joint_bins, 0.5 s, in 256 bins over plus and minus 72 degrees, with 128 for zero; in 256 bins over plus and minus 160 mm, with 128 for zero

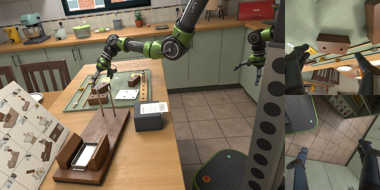R joints 3 -53 126 0 -88 0, 151 -224 856, 42 -2 -91, 91 -4 42, 126, tips 0 -75 146, 12 74 147, -12 74 147. L joints 17 22 75 -41 -74 -80, 648 468 943, 41 11 -91, -26 97 0, 118, tips 0 68 145, 12 -67 146, -12 -67 146. Torso joints 737. Base. Camera -347 909 1386, 72 -51 -47, -63 -77 -11

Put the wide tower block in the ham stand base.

128 128 128 128 128 128 255 128 128 128 128 128 128 128 128 128 128 134 108 124 139 138 229 128 129 128 128 128 128 128 128 128 128 128 128 128
